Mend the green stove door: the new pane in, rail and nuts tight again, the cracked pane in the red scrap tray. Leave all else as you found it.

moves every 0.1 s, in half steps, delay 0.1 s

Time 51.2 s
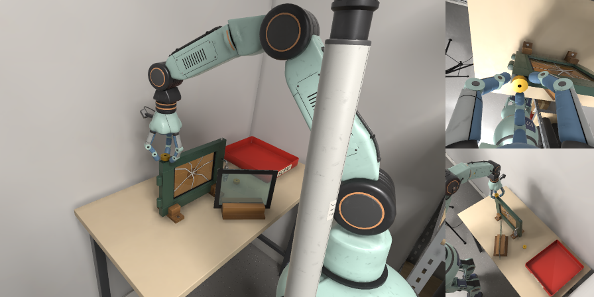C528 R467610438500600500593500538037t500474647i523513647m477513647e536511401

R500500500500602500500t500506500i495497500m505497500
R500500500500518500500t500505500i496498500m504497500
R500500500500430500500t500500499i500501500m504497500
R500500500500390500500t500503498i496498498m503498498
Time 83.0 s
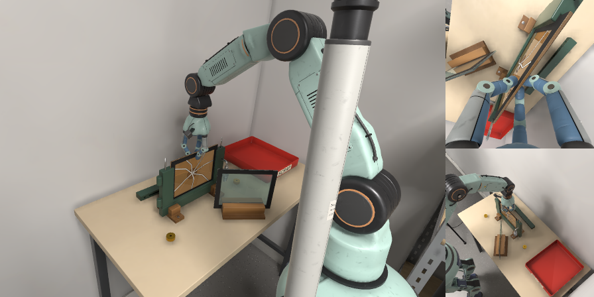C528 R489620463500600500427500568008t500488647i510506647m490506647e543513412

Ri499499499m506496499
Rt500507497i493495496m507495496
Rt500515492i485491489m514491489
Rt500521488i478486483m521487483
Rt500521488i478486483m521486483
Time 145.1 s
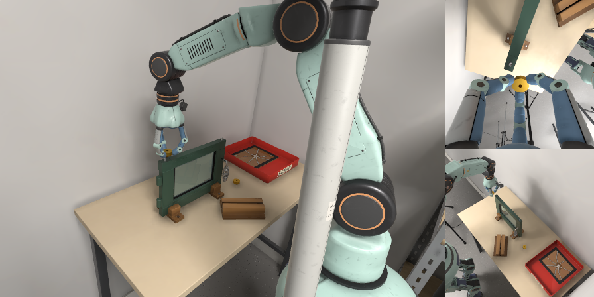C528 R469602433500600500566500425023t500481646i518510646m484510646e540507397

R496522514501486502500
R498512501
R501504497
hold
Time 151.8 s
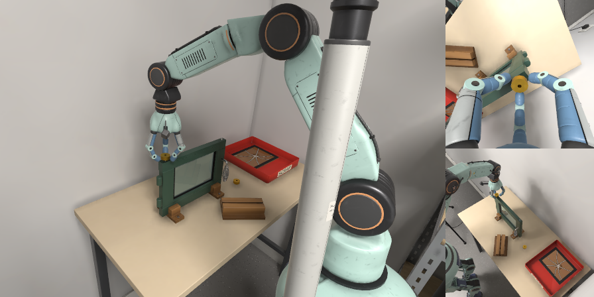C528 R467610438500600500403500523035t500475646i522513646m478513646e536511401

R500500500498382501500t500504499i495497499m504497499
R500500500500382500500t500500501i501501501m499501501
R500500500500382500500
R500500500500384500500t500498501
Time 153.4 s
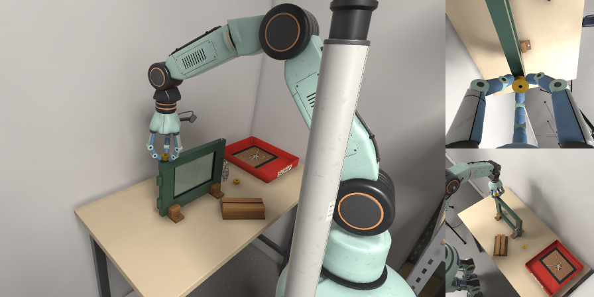C528 R467610438500600500493500400023t500481646i518509646m483510646e536511401

R500500500499618498500m512493494
R500500500502616499500
R499498498502618499500
R499498498500618500500
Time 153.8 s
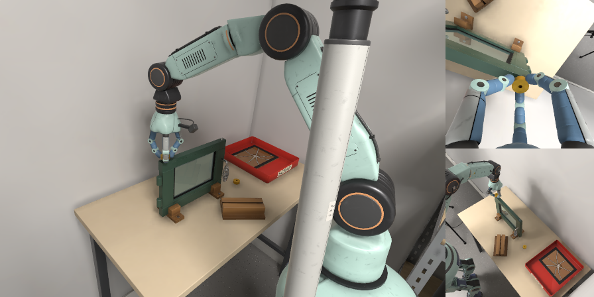C528 R467610438500600500418500443023t500481646i518510646m483510646e536511401

R500500500500616500500
R500500500500618500500
R500498500500618500500
R498498501500618500500
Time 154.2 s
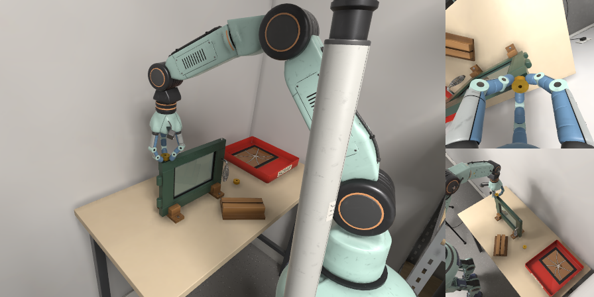C528 R467610438500600500404500529023t500480646i518509646m483510646e536511401

R498500501500618500500
R498500501500618500500
R498498501500620500500
R498500501500618500500
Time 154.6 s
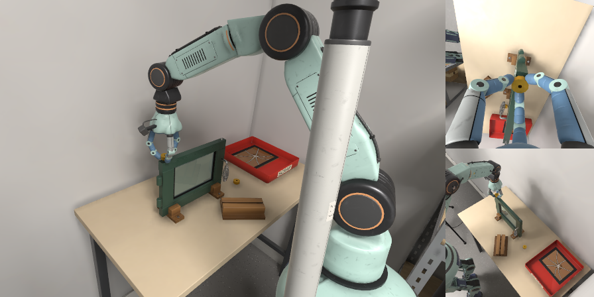C528 R467610438500600500463500593023t500480646i518509646m483509646e536511401

R498500501502618499500
R498498501502618499500
R499498503500618500500
R501500502500618500500
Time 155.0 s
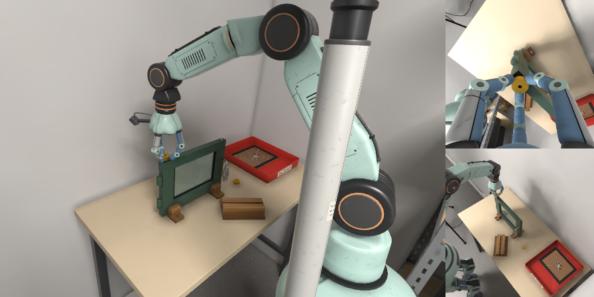C528 R467610438500600500549500587023t500480646i517509646m483509646e536511401

R501500502500618500500
R501498502502618499500t500508497i490495496m509496496
R501500502502618499500t500503499i497498499m503498499
R501500502500602500500t500499500i501501500m499500500
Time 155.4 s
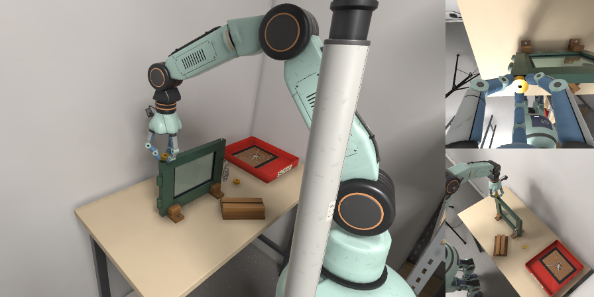C528 R467610438500600500599500516024t500480646i518509646m483509646e536511401

R501500502500518500500t500497500i503502500m497501500
R500500500500430500500t500495500i504503500m496502500
R500500500500390500500t500493500i505503500m495504500
R500500500500382500500t500495500i504503500m496504500
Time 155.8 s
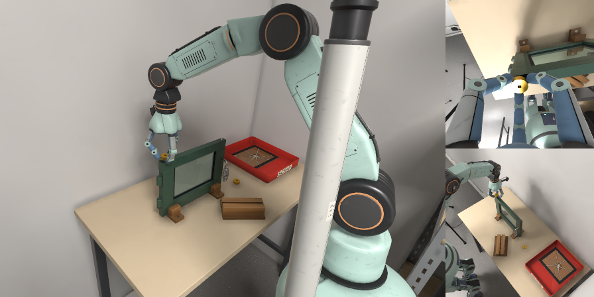C528 R467610438500600500598500521032t500476647i521511646m479511646e536511401

R500500500500382500500
R500500500500382500500m499501500
R500500500498382501500
R500500500498384501500
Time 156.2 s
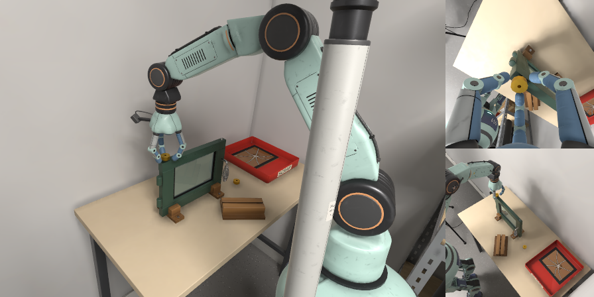C528 R467610438500600500544500590040t500472647i524514646m476514647e536511401

R500500500500382500500
R500500500500382500500
R500500500500384500500
R500500500500382500500t500501500
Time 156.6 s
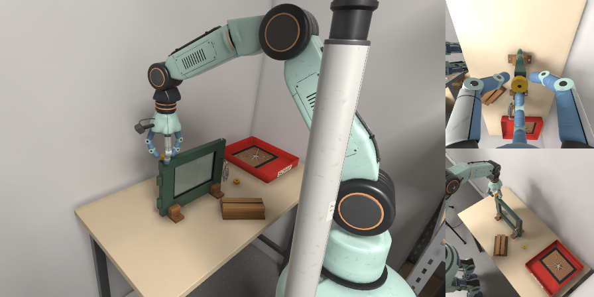C528 R467610438500600500457500590040t500472647i524514646m476514647e536511401

R500500500498382501500t500504499i496498499m505497499
R500500500498382501500t500503500i498499500m502499500
R500500500500382500500t500504499i495497499m505497499
R500500500500384500500t500499500i501500500m500501500
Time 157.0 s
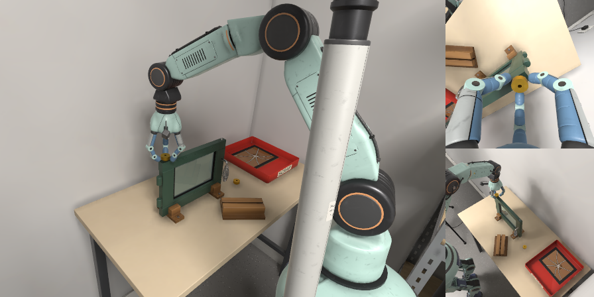C528 R467610438500600500403500522034t500475646i522513646m478512646e536511401

R500500500500382500500t500499500i501500500m499501500
R500500500500382500500i501501501
R500500500500384500500
R500500500500384500500
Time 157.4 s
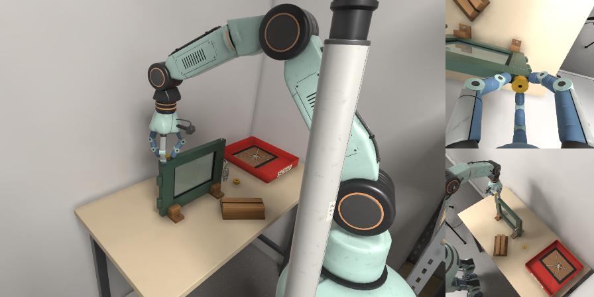C528 R467610438500600500422500438035t500474646i522513646m478513646e536511401

R500500500500384500500
R500500500498382501500
R500500500498380501500
R500500500501382502500t500504500i496497500m503498500
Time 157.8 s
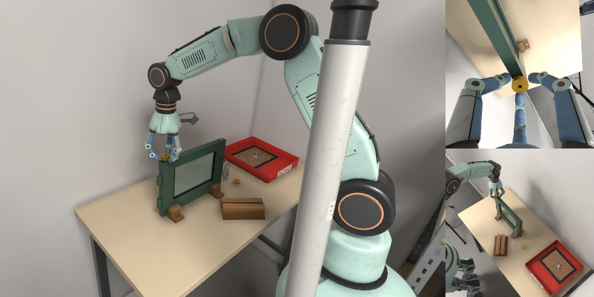C528 R467610438500600500499500400035t500474646i522513647m478513646e536511401

R500500500501382502500
R500500500500390500500t500504500i495497500m503498500
R500500500500432500500t500504500i495498500m504498500
R500500500500476500500t500504500i499500499m504498500
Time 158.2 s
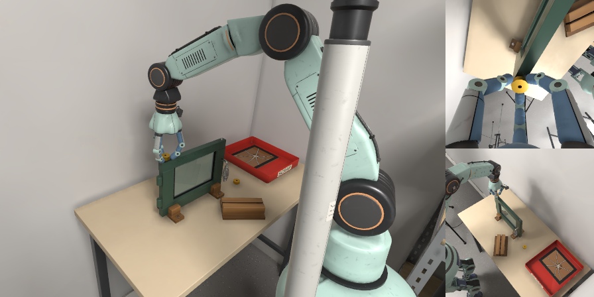C528 R467610438500600500573500431027t500479646i518511647m480511646e536511401

Rt500500499i498498499m501500500
Rt500504498i493495496m506497497
R500500500500508500500t500507497i489492495m510495495
R500500500500550500500
